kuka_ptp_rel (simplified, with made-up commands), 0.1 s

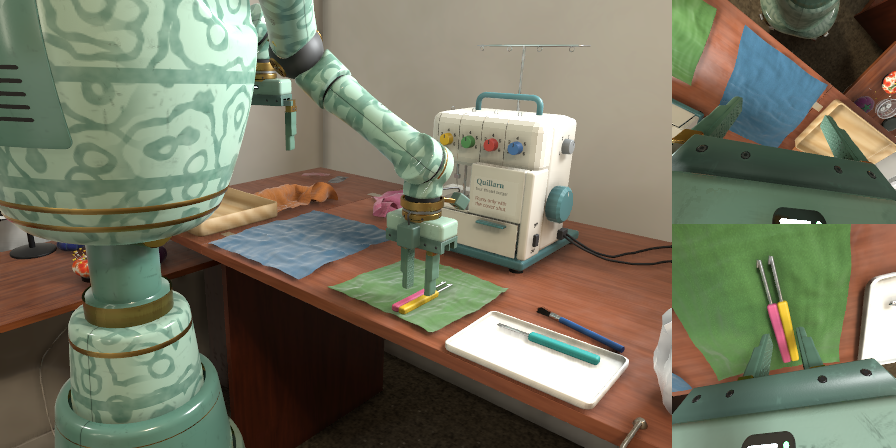R joints 66 -23 125 106 114 68 80, 264 -379 35, 0 -1 -100, -38 -92 1, 34. L joints 84 8 -100 96 108 -95 118, 375 -27 236, 0 0 -100, 2 100 0, 110. Torso joints 438. Base. Camera -581 -559 416, 89 35 -31, 37 -93 0

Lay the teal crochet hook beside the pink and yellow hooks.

R: PTP_REL {A1 1.55, A2 0.55, A3 0.51, A4 1.74, A5 -0.93, A6 0.80, A7 -3.49}
